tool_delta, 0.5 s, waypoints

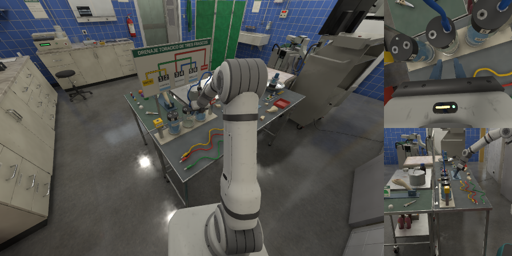R 19 522 695, -31 87 38, 90 14 40, 28. Base. Camera 700, 0 69 72, 100 0 0

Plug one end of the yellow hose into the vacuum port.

R414453517501456558500 B500500500
